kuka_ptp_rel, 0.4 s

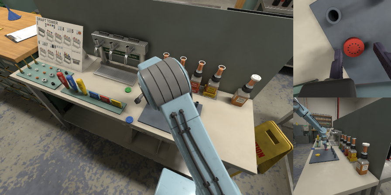R joints -60 48 -23 92 0 43 36, 490 399 859, 20 -4 -98, -18 -98 0, 55. Torso joints 489. Base. Camera 10 216 1472, 59 26 -77, 41 -91 0

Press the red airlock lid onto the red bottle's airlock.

PTP_REL {A1 0.56, A2 0.97, A3 0.49, A4 0.46, A5 0.77, A6 -1.82, A7 0.17}
GRIP(24.0)
